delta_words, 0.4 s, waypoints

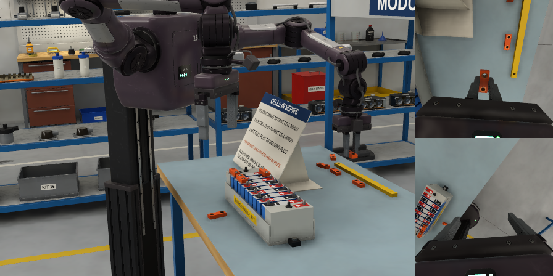R 15 273 1181, 0 100 0, -52 0 -85, 110. L 437 488 1710, 1 100 0, 98 0 21, 19. Base. Camera 638, -1 24 97, 100 3 0

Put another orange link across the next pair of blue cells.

R left 2 tipaway 0 L left 100 up 10 near 50 tipaway 0 close 19 B500500500
